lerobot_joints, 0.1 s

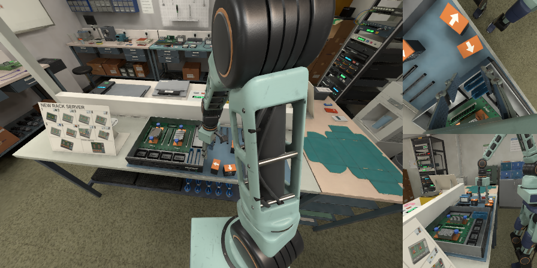R joints -29 21 -17 123 11 37 126, 413 91 122, 1 0 -100, -84 54 0, 54. Torso joints 442. Base. Head -1 47. Camera 0 134 698, 68 -1 -73, -2 -100 0
{"j1.pos": -28.6, "j2.pos": 20.9, "j3.pos": -17.5, "j4.pos": 123.3, "j5.pos": 10.6, "j6.pos": 36.8, "j7.pos": 126.1, "grip.pos": 39, "t1.pos": 441.6, "forward.pos": 0.0, "left.pos": 0.0, "turn_left.pos": 0.0, "pan.pos": -1.0, "tilt.pos": 47.0}

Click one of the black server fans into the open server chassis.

{"j1.pos": -25.9, "j2.pos": 19.1, "j3.pos": -16.4, "j4.pos": 126.9, "j5.pos": 8.8, "j6.pos": 35.3, "j7.pos": 117.5, "grip.pos": 39, "t1.pos": 441.6, "forward.pos": 0.0, "left.pos": 0.0, "turn_left.pos": 0.0, "pan.pos": -1.0, "tilt.pos": 47.0}
